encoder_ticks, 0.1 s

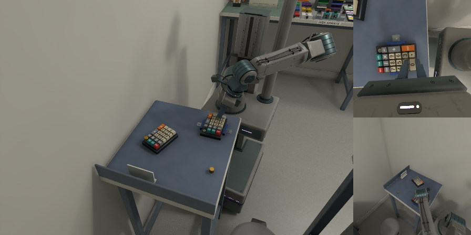R joints -102 58 -119 137 36 70 42, 318 35 902, 4 -30 -95, -99 -16 1, 19. Torso joints 362. Base. Camera 1063 278 1563, -63 -40 -66, -50 87 -4
887,2706,696,3612,2456,2848,2530,19,362,0,0,2048

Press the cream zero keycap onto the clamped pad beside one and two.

886,2705,692,3609,2453,2852,2530,19,362,0,0,2048
